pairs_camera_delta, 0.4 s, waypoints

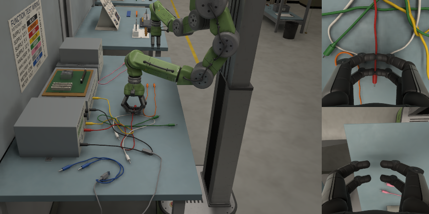R -36 -378 2073, -4 87 49, 6 49 -87, 20, tips 18 -18 131, 18 18 130, -18 18 130, -18 -18 130. L -127 25 1519, -5 93 37, -100 -7 2, 0, tips 18 7 131, 18 -6 132, -18 -8 128, -18 7 128. Base. Camera 781, 5 -87 -49

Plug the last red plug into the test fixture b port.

R: position x=+0 y=+0 z=+0 grip=+1 thumb thumb_x=+0 thumb_y=+0 thumb_z=+0 index index_x=+0 index_y=+0 index_z=+0 middle middle_x=+0 middle_y=+0 middle_z=+0 ring ring_x=+0 ring_y=+0 ring_z=+0 | L: position x=+1 y=-16 z=-8 rotation rx=+7.2 ry=+0.5 rz=-0.3 thumb thumb_x=+0 thumb_y=-21 thumb_z=-19 index index_x=+0 index_y=+31 index_z=-30 middle middle_x=+0 middle_y=+27 middle_z=-23 ring ring_x=+0 ring_y=-27 ring_z=-22 | base forward=+0 left=+0 turn_left=+0.0
